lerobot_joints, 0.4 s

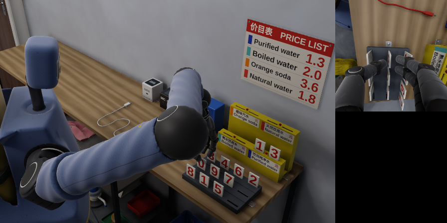R joints 135 31 -113 124 -66 26 148, 621 -74 945, 10 7 -99, 82 56 12, 22, tips 0 -23 176, 15 21 178, -15 21 178. Torso joints 443. Base. Camera 289 -1149 1884, 15 82 -55, 98 -18 -1
{"j1.pos": 134.9, "j2.pos": 31.2, "j3.pos": -112.9, "j4.pos": 123.6, "j5.pos": -66.4, "j6.pos": 26.3, "j7.pos": 148.0, "grip.pos": 14, "thumb_x.pos": 0.0, "thumb_y.pos": -23.1, "thumb_z.pos": 176.2, "index_x.pos": 15.2, "index_y.pos": 21.2, "index_z.pos": 178.3, "middle_x.pos": -15.2, "middle_y.pos": 21.3, "middle_z.pos": 177.9, "t1.pos": 442.7, "forward.pos": 0.0, "left.pos": 0.0, "turn_left.pos": 0.0}

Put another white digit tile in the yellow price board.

{"j1.pos": 133.2, "j2.pos": 30.9, "j3.pos": -113.3, "j4.pos": 124.4, "j5.pos": -66.1, "j6.pos": 24.3, "j7.pos": 148.2, "grip.pos": 8, "thumb_x.pos": 0.0, "thumb_y.pos": -19.1, "thumb_z.pos": 176.2, "index_x.pos": 15.2, "index_y.pos": 15.2, "index_z.pos": 178.3, "middle_x.pos": -15.2, "middle_y.pos": 16.3, "middle_z.pos": 177.9, "t1.pos": 442.8, "forward.pos": 0.2, "left.pos": 0.0, "turn_left.pos": 0.0}
